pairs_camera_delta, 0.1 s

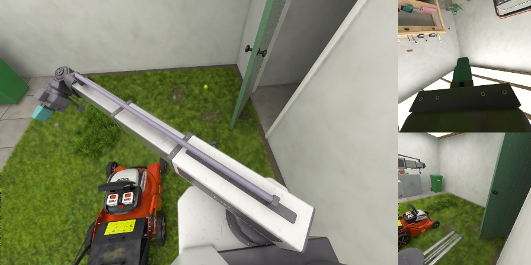R -603 -60 585, -46 88 -16, 87 41 -26, 0. Base. Camera 1683, 0 -54 -84

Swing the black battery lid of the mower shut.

position x=+0 y=+15 z=+24 rotation rx=+0.1 ry=+0.0 rz=+0.0 grip=+1
